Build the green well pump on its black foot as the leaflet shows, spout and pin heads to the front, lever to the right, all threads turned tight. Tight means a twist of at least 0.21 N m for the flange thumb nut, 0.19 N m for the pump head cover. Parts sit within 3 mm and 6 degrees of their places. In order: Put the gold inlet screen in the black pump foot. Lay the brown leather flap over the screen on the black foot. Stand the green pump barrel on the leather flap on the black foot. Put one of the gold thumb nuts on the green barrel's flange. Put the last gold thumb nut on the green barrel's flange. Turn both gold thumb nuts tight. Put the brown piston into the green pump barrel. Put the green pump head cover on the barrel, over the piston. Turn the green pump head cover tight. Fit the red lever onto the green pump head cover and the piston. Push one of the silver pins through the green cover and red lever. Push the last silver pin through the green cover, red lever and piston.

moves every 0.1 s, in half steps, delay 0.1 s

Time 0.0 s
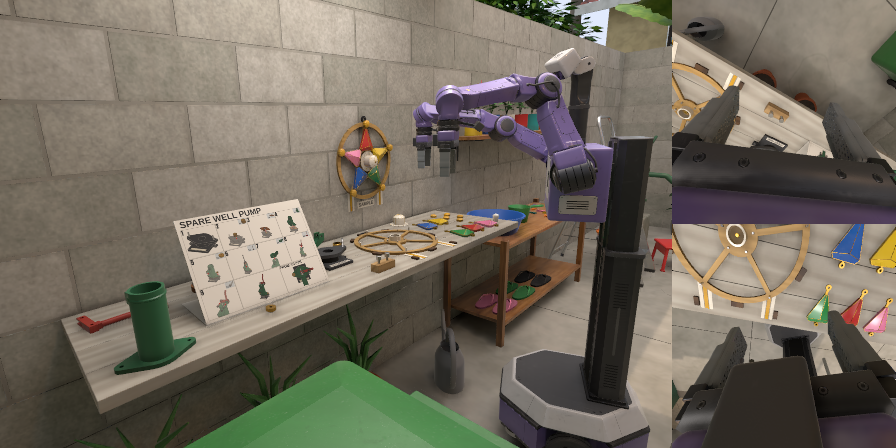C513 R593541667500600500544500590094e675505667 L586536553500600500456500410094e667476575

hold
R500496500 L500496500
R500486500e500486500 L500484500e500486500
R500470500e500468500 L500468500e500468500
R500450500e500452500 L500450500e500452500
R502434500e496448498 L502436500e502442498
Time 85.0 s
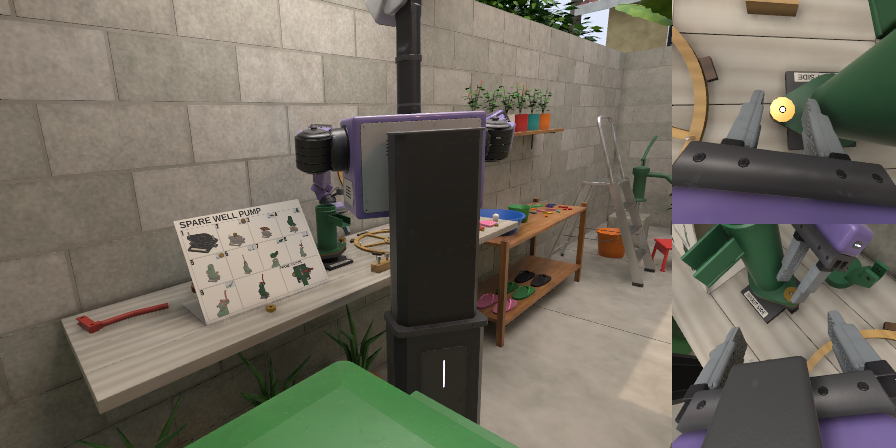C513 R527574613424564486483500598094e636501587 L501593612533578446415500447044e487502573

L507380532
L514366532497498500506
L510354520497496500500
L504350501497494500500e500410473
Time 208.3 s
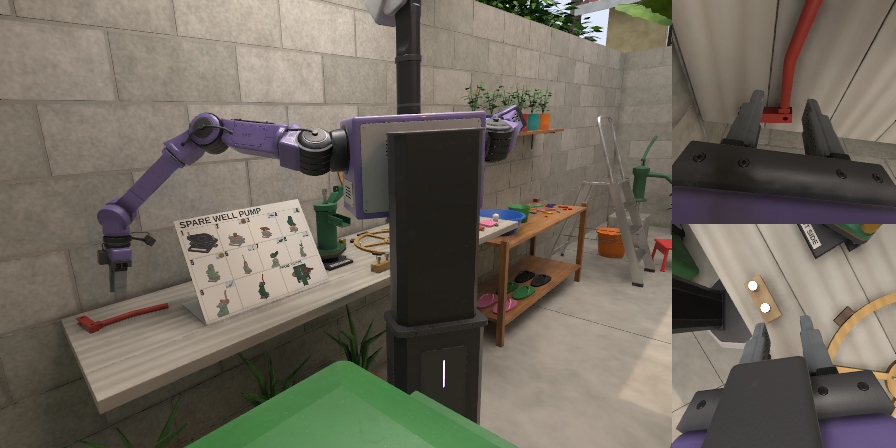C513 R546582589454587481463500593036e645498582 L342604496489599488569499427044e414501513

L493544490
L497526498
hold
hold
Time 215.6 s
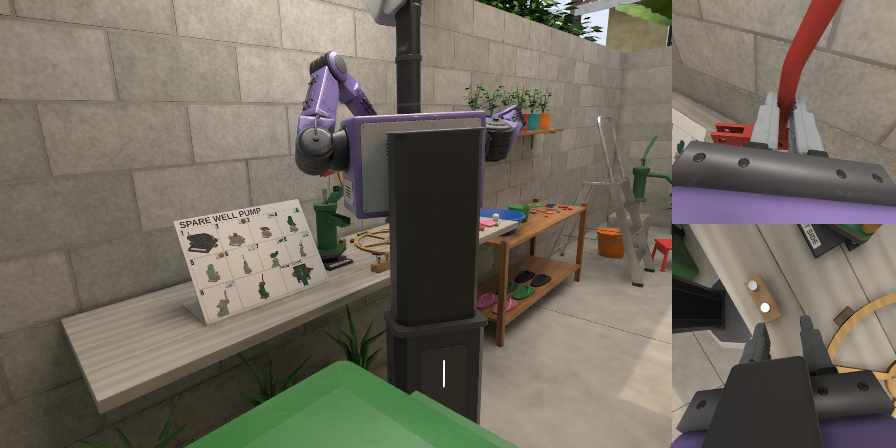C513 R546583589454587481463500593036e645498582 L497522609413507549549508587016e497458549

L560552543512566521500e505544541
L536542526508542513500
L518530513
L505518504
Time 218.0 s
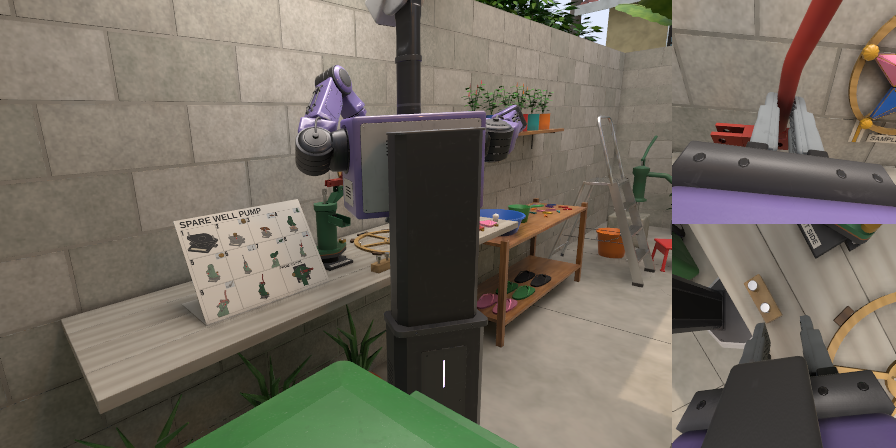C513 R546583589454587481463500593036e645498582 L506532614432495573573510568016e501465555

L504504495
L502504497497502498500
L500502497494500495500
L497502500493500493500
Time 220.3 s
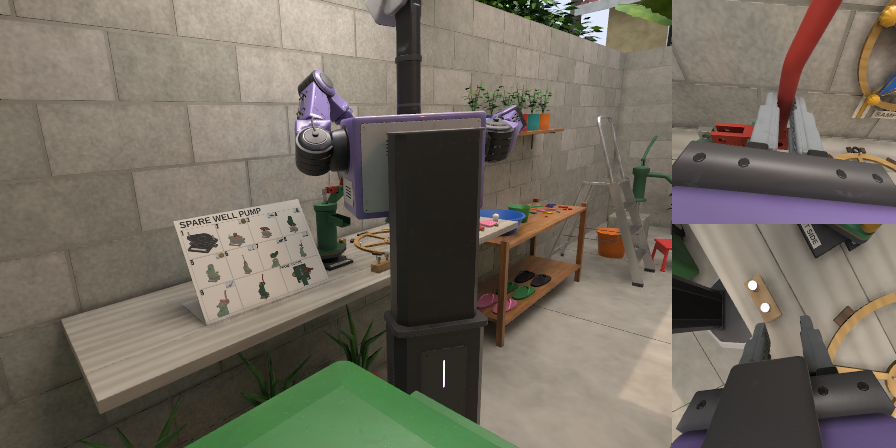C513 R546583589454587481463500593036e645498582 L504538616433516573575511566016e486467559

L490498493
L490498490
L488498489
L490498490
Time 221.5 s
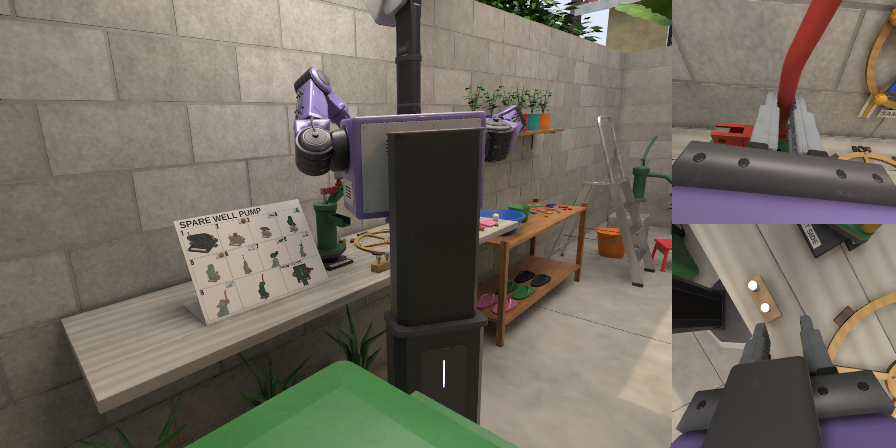C513 R546583589454587481463500593036e645498582 L500538612434516573575511565016e484465557

L498500499
hold
hold
L498502499500500500524
hold
L498502499499500502500
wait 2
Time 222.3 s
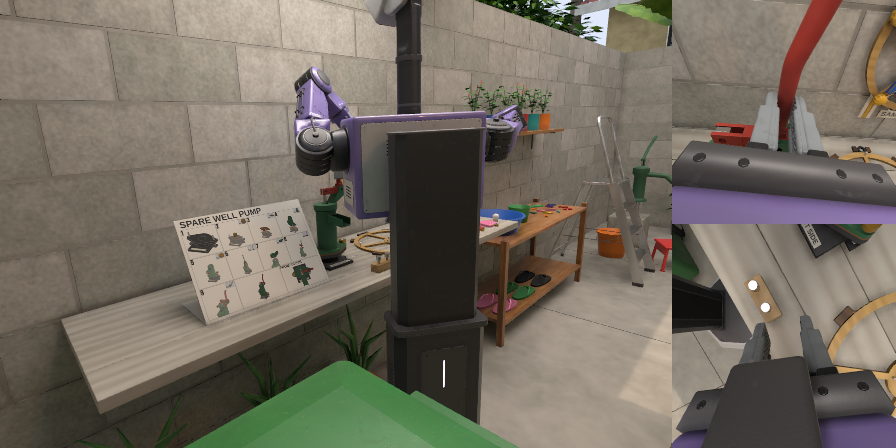C513 R546583589454587481463500593036e645498582 L500538612434516574575510565016e484465557

hold
L500500500
hold
hold
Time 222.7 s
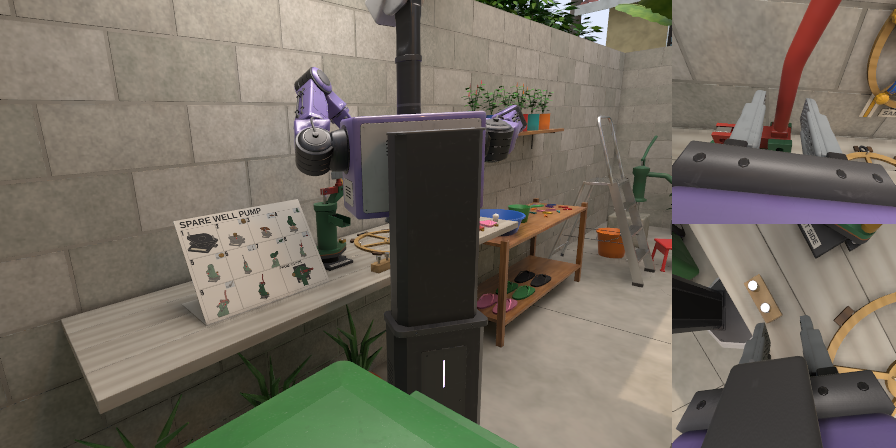C513 R546583589454587481463500593036e645498582 L499539612434516573575511565040e484465557

hold
hold
hold
hold
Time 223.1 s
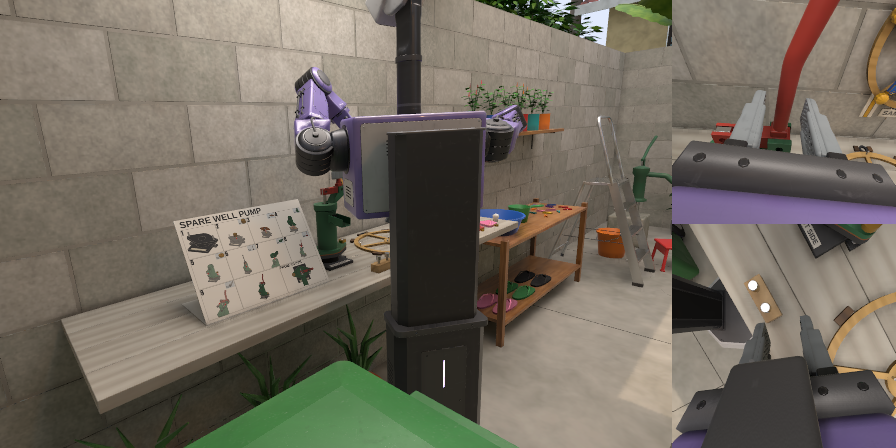C513 R546583589454587481463500593036e645498582 L499539612434516573575511565040e484465557

L502500501
hold
hold
hold
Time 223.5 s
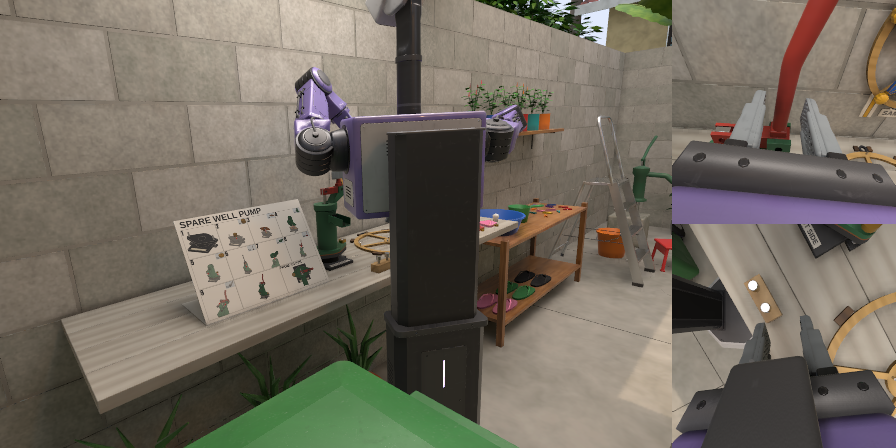C513 R546583589454587481463500593036e645498582 L500539612434516573575511565040e485465557

hold
L505498494498500499500e494500501
L512494487
L524490473498502496500
L537482463496504495500
L547464455495506494500
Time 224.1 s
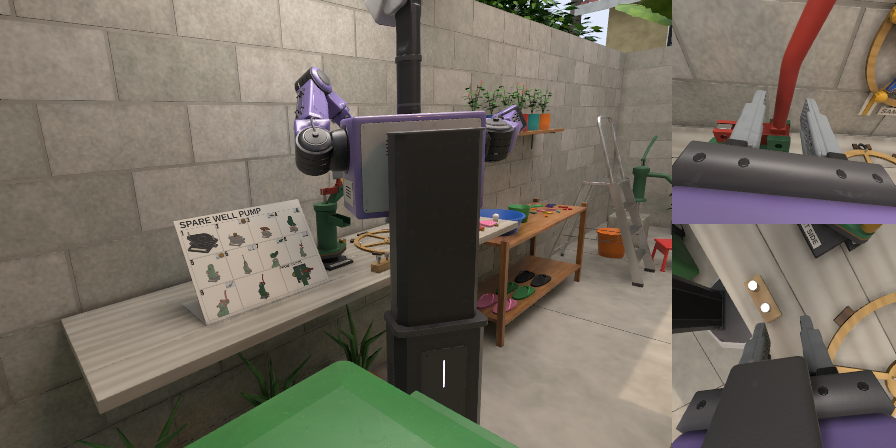C513 R546583589454587481463500593036e645498582 L502538610435518574576511565040e486464556

R501500498 L552446456491508491500e486464468
R502504494502498497500 L546422467487514488500e443466463
R502510487504492495500 L536404477480518483500e398476464
R498520476505484489500 L517392487472524477500e350496461
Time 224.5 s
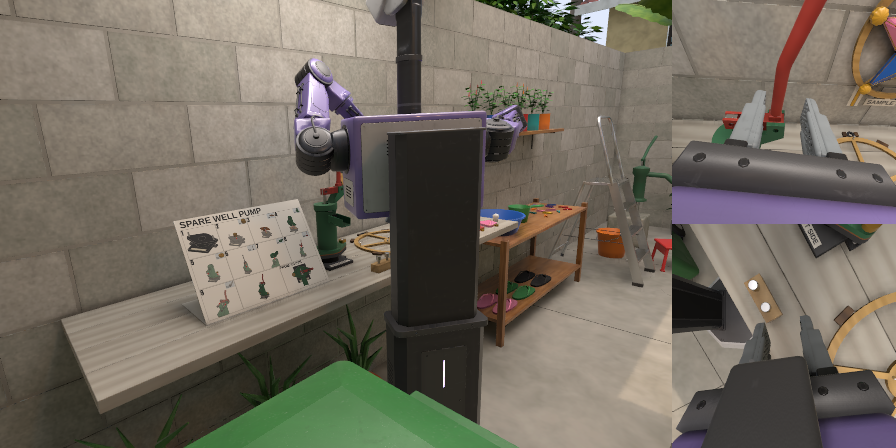C513 R546583589454587482462500593036e644498583 L510529603440525576579510560040e480458551

R496530465509476484500 L496388492467530474500e320522459
R487538456512468477500 L467398494461534472500e297554453
R481542452516462474500 L441410492459536471500e298582441
R471546455516462474500 L414430490457536474500e308604428
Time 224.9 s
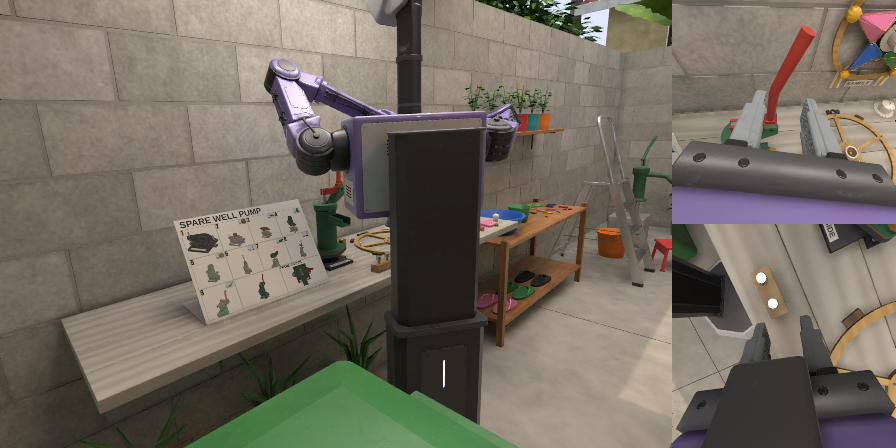C513 R545587584465591481450499587036e635496587 L510512601457547577589508544040e450464544

R466548458515466479500 L395450488459536475500
R469550468511476485500 L381470488460534481500
R475548477507484490500 L375484489461532482500
R485540487 L372494486463528486500
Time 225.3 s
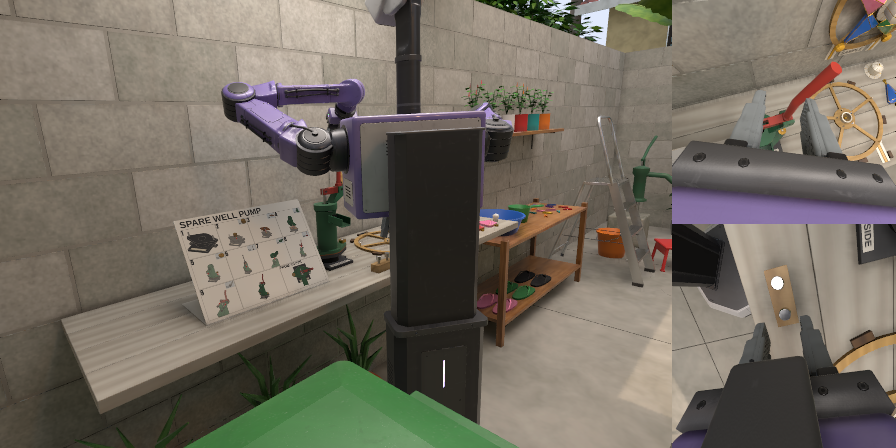C513 R540595578479596483436500577036e621496591 L493504600479568570597504525040e426481530

R493532493502496497500 L370502485467526488500
L370508485470524491500
R498510499 L369512487473522493500
L376512487479516495500
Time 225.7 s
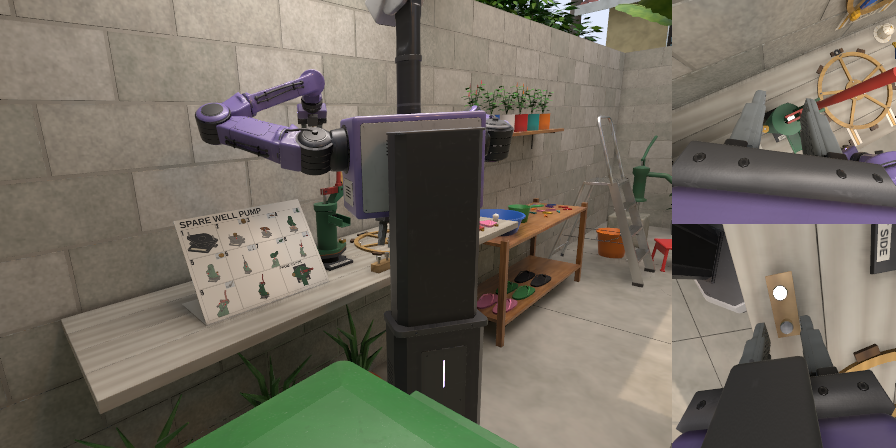C513 R539600576481597483434500575036e617497592 L473505598493581558599501511040e416493514

L389512489485512497500
L415510491
L440508494
L465504497
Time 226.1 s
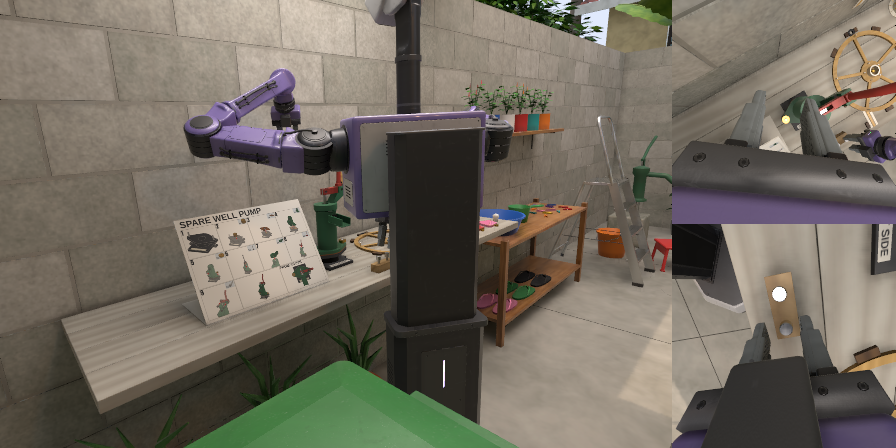C513 R539600576481597483434500575036e617497592 L456506596499585552600499504040e414499506

L483502500499500502500
hold
hold
hold
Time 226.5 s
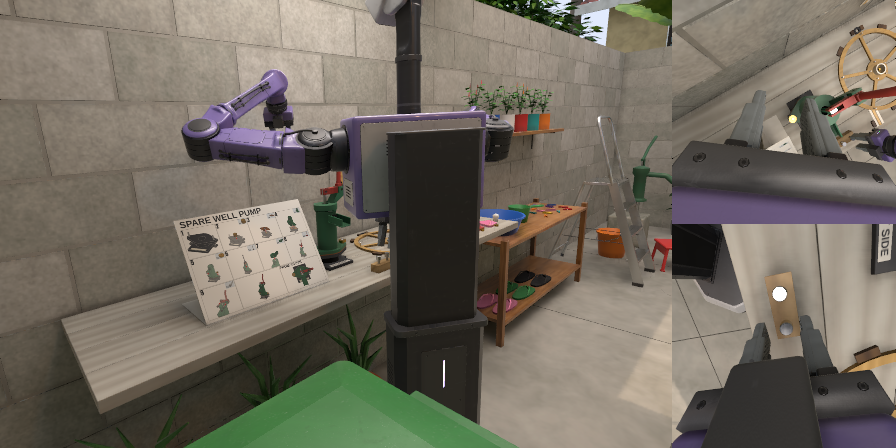C513 R539600576481597483434500575036e617497592 L453507596499586551600499504040e414499505

R500502500
R500506500499500502500
R500516500
R500524500
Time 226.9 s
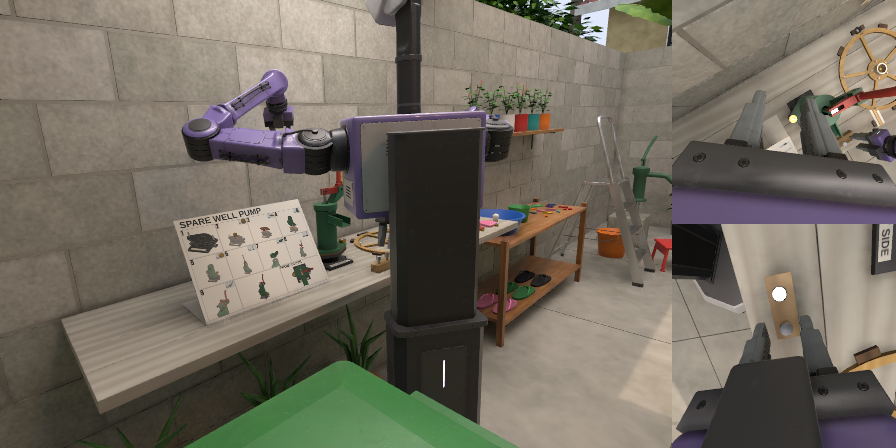C513 R539601576480597483434500575036e617498593 L453507596498586551600500504040e414499505

R500532500e492526504
R498534499e496528505
R498530499e495526504
R500522500e493516503
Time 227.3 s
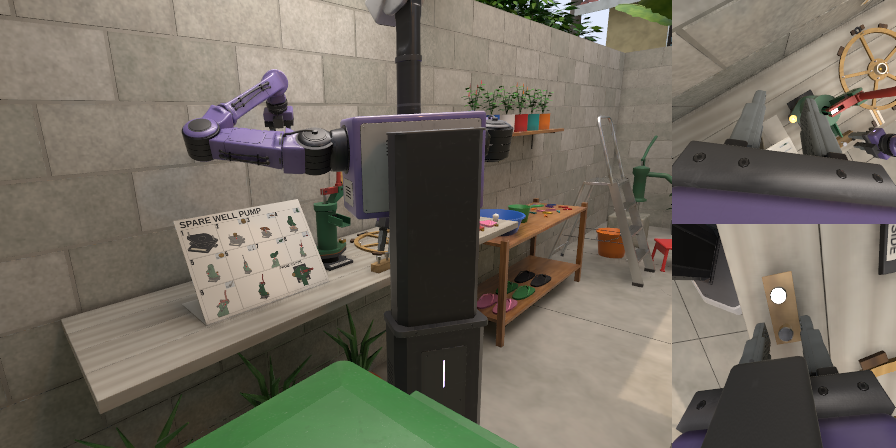C513 R538606576480597483434500575036e616502593 L453507596498586551600500504040e414499505

hold
R500506500
R500502500
hold
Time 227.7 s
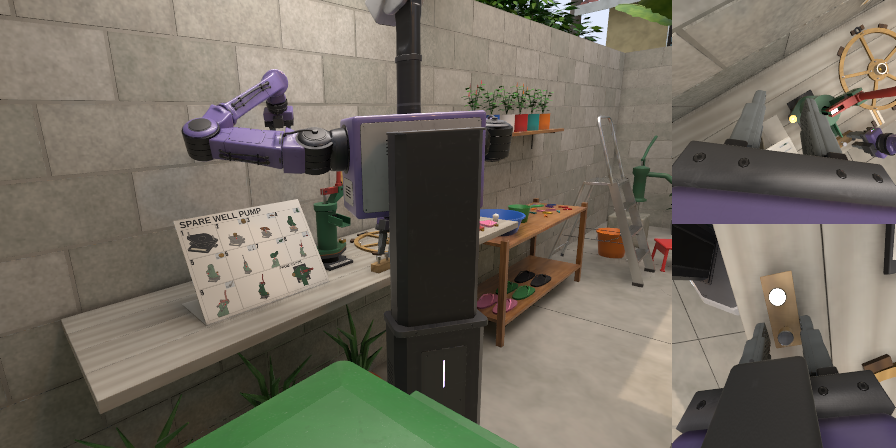C513 R538608576480597483434500575036e615503593 L453507596498586551600500504040e414499505

hold
R500500500500500500464
hold
hold
hold
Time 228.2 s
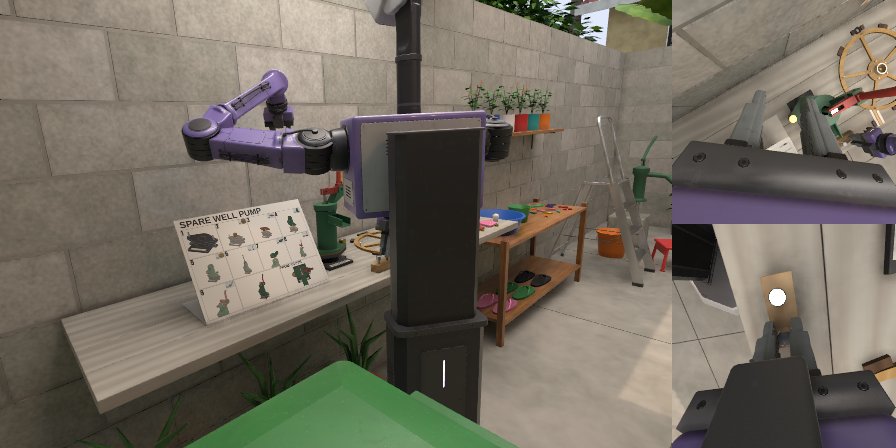C513 R538608576480597483434500575017e615503593 L453507596498586551600500504040e414499505

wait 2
R500494500
R500486500
R500474500
R500460500
R500444500
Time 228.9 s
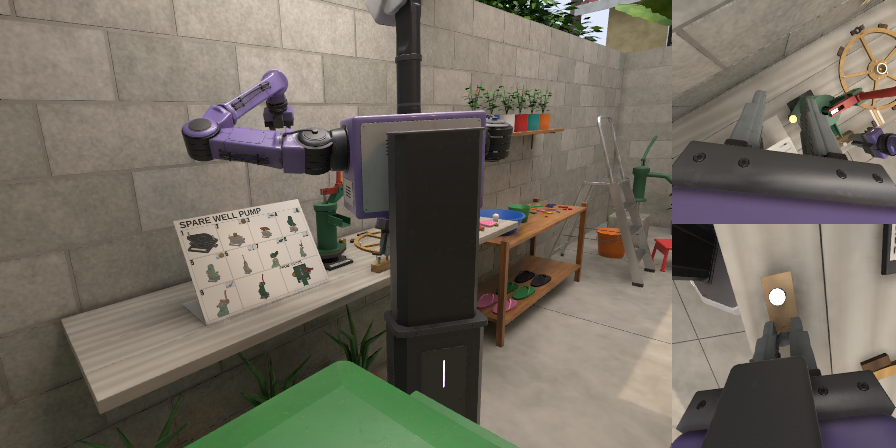C513 R538606576480597483434500575017e616501593 L453507596498586551600500504040e414499505

R502430501500498500500e520460490
R502414504504492495500e519448487
R504402508513484489500e503434482
R503394517525468479500e476414478
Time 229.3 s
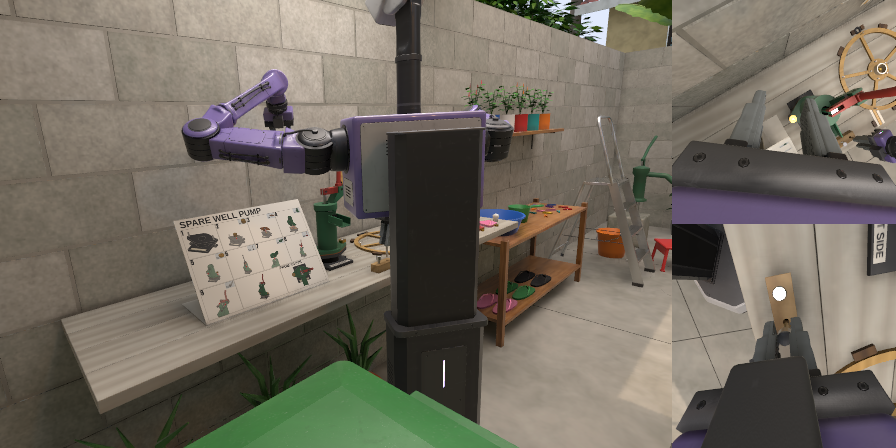C513 R539594577481597484433499574017e618493591 L453507596498586551600500504040e414499505

R501392526541450470500e449398471
R494394535557432462500e419392461
R486398544572420458500e402392451
R470406548584414462500e398400444
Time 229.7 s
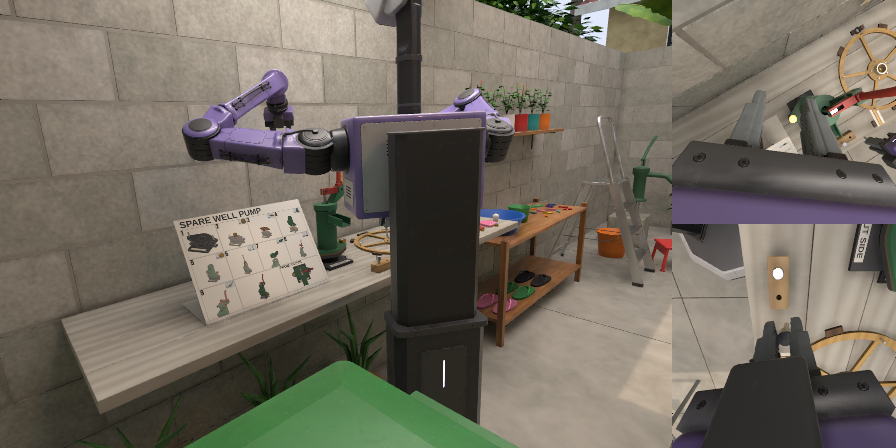C513 R539578581498600503415497553017e609477586 L453507596498586551600500504040e414499505

R458414548593410471500e404412438
R446424545598408484500e420430440
R435430539598408497500e434448448
R428440535596410510500e449468461
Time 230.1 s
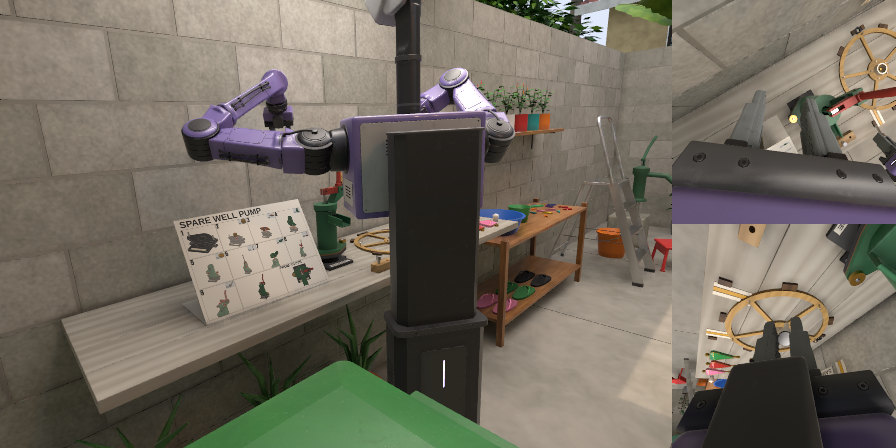C513 R533566588502589545401497511017e598467579 L452507596498586551600500504040e414499505

R425448529592410519500e459488478
R426458523583416528500e470508498
R428466517571422531500e476524512
R441476514555436530500
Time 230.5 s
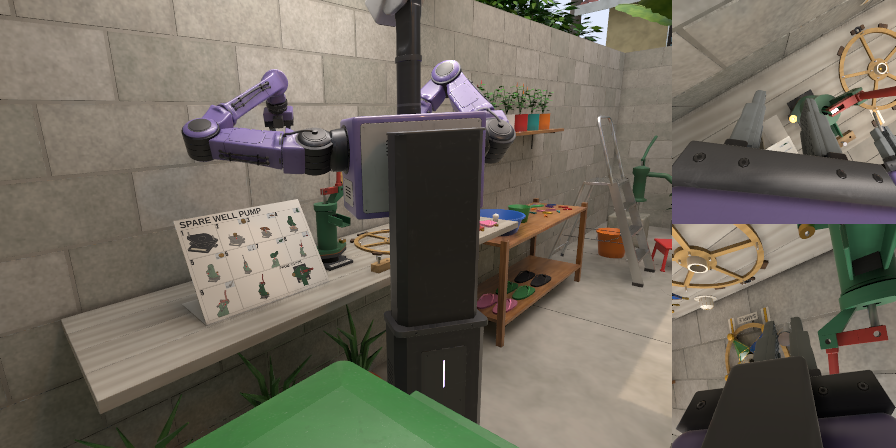C513 R522557593467555577408498461017e590463574 L453507596498586551600500504040e414499505

R452484512538452525500
R466492513523470516500
R478496514
R489498509505494504500
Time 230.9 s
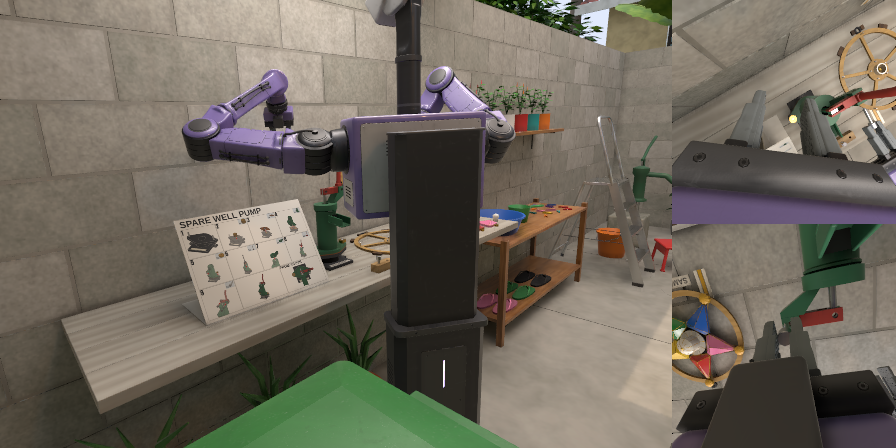C513 R513553596437528573424499435017e588468577 L453507596498586551600500504040e414499505

hold
hold
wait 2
R499500502
R496500502500502500500
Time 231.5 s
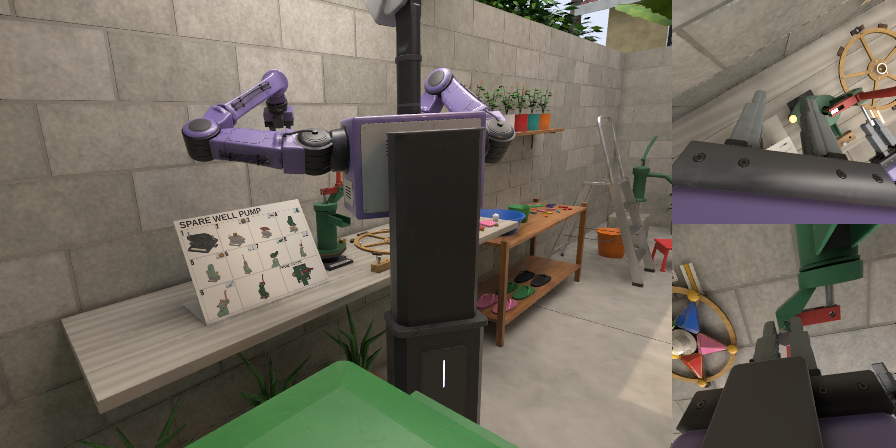C513 R512553597436526572425500434017e587468577 L453507596498586551600500504040e414499505

R495500504
R494500505502502501500
R493500507
R493500510
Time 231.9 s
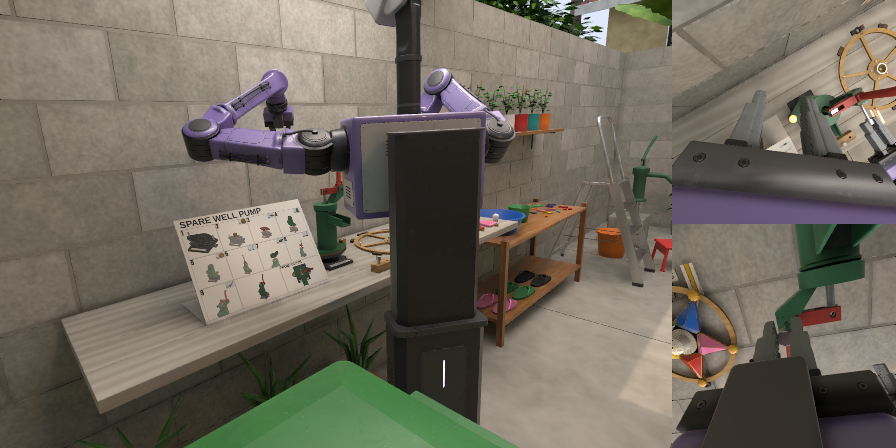C513 R511553598436526573425500434017e587468577 L453507596498586551600500504040e414499505

R493500510
R493500510
R491498509
R491500509
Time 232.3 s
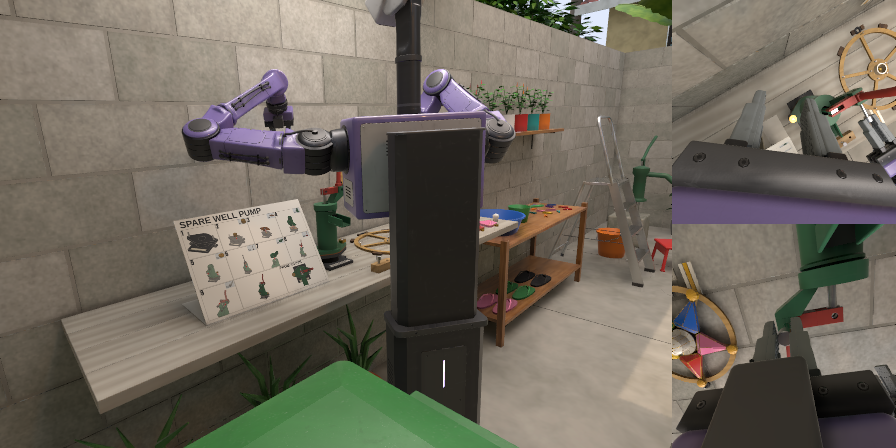C513 R510553599436525573425500434017e586469577 L453507596498586551600500504040e414499505

R493500507
R495500506
hold
hold
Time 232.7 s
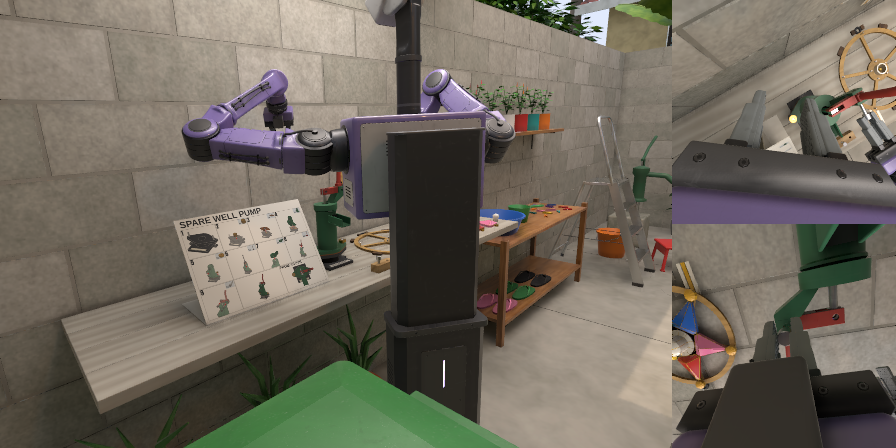C513 R509553600436525573425500434017e586469577 L453507596498586551600500504040e414499505

R499500502
hold
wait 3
R499500502
R496500505
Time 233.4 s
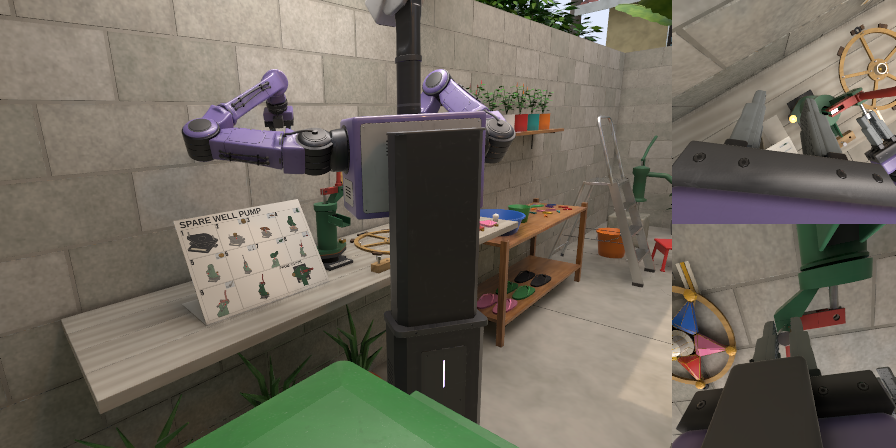C513 R508553600436525573425500434017e586469577 L453507596498586551600500504040e414499505

R494500508
R490500510
R490500510
R489500512
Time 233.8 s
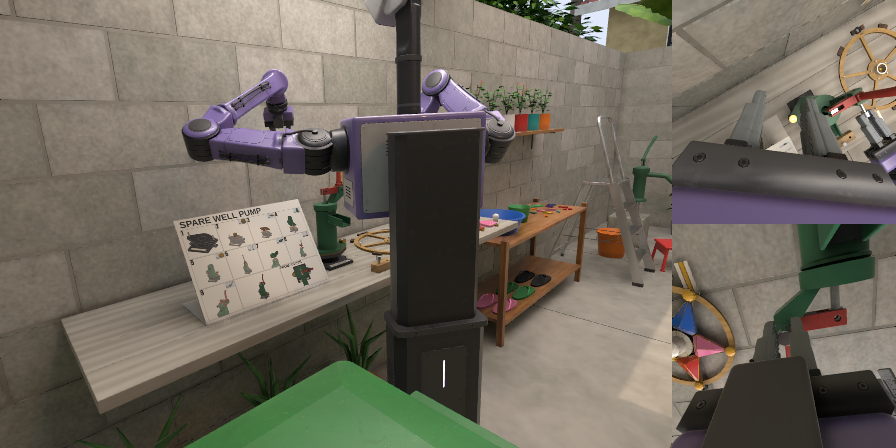C513 R507553602436525573425500434017e585469577 L453507596498586551600500504040e414499505

R489500512
R489500512
R492500511
R492500511
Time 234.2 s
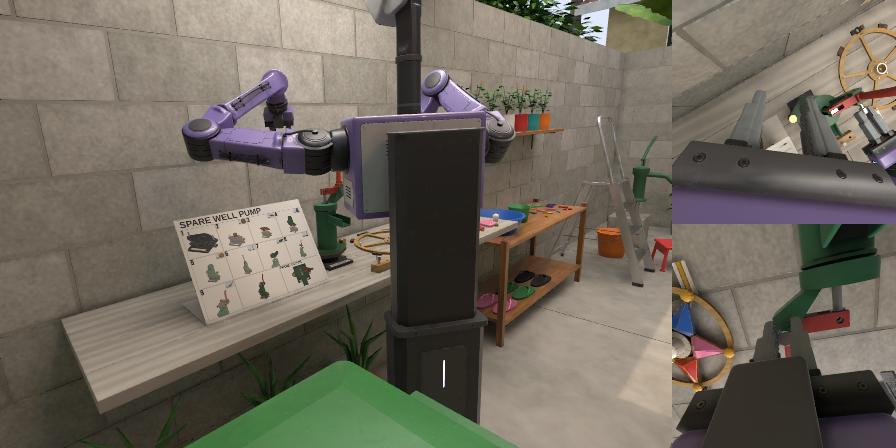C513 R506553604436525573425500434017e584469577 L453507596498586551600500504040e414499505

R489500512
R490500510
R491500509
R495500506
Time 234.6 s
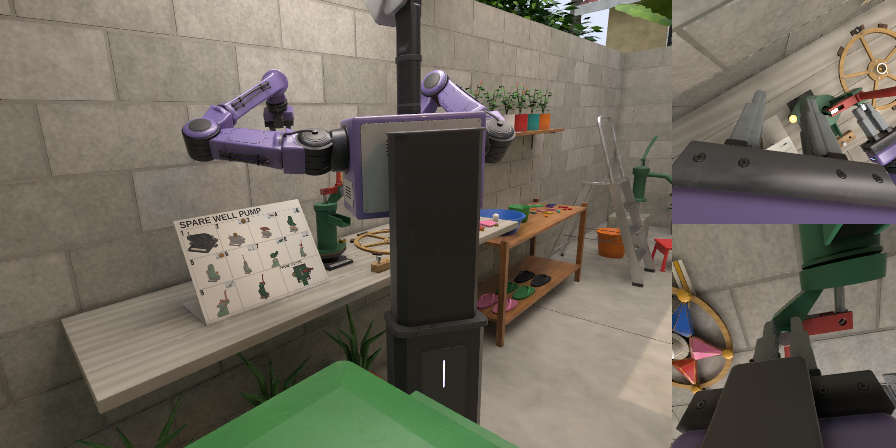C513 R504553605436525573425500434017e584469577 L453507596498586551600500504040e414499505

hold
hold
hold
R499500502497500500515
hold
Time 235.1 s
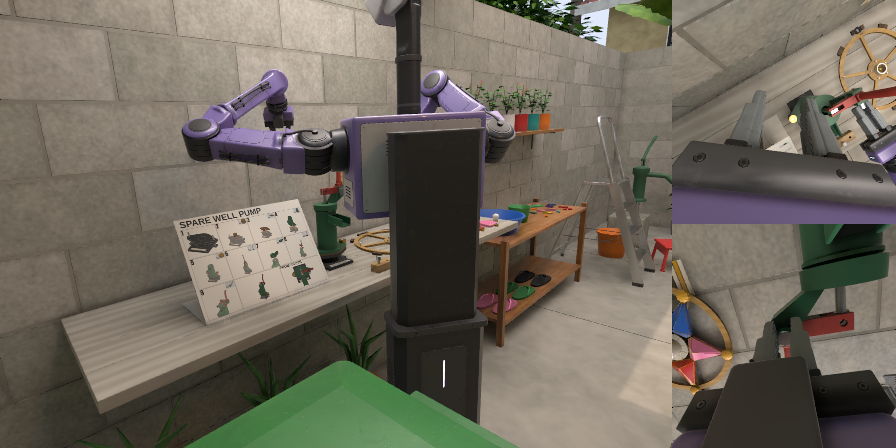C513 R504553606436525573425500434017e584469577 L453507596498586551600500504040e414499505

hold
hold
hold
hold
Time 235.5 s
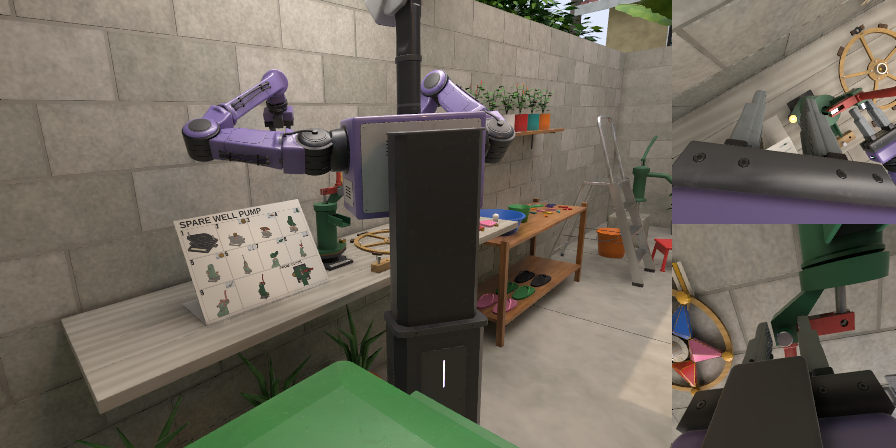C513 R504553606436526573425499434032e584469577 L453507596498586551600500504040e414499505

hold
R507500493498504499500
R516502484497506498500
R528504471494510495500
R538506461489514492505
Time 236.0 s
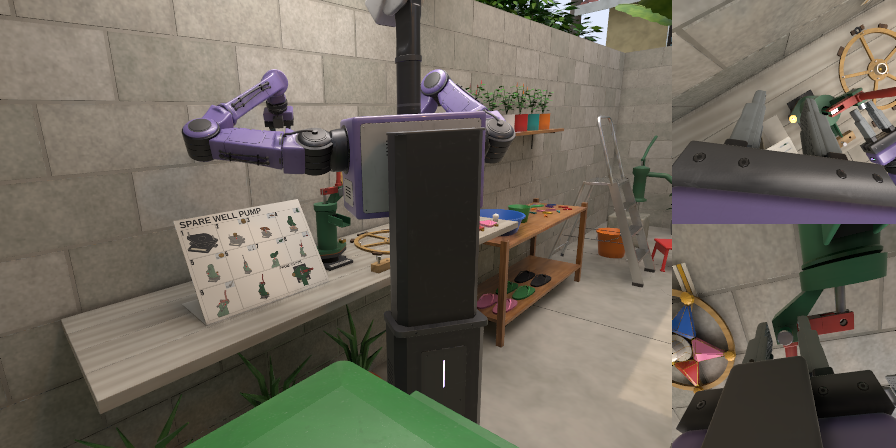C513 R505554604439528574423499436032e584468576 L453507596498586551600500504040e414499505

R546510454481524486500e505482489
R552516451471534482500
R555528451455550477500
R559542449440562474500
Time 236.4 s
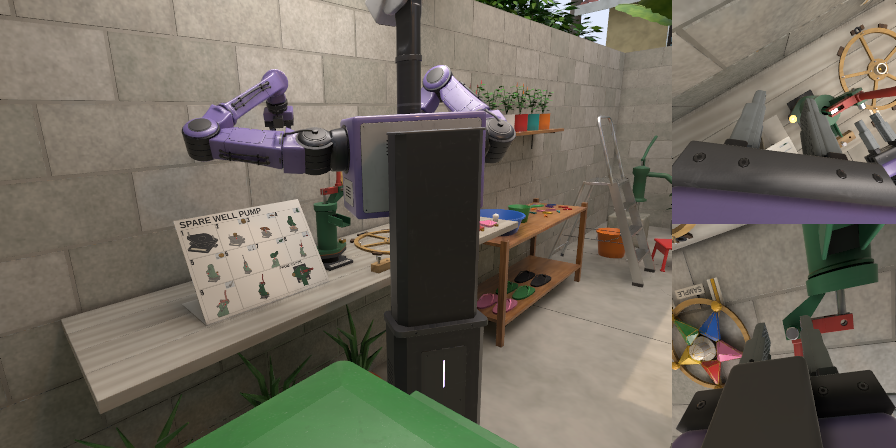C513 R513556597454543578414498450037e585465574 L453507596498586551600500504040e414499505

R563556444424576475500e501496496
R568566433412584478500e508512513
R569578424402590489500e523532534
R567588418398594501500e537550551
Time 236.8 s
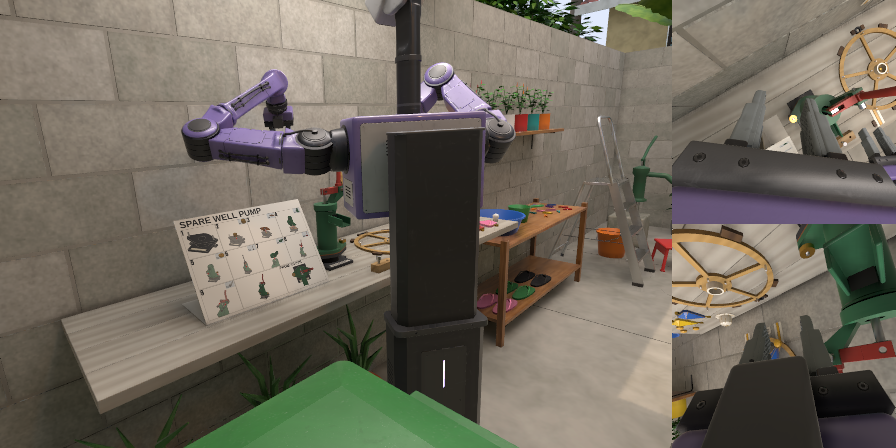C513 R522564589488573567401496486037e585465574 L452507595498586551600500504040e414499505

R556598415396596514500e558570567
R542604417401596525500e575594577
R525610427408592535500e588610576
R509612440419586540500
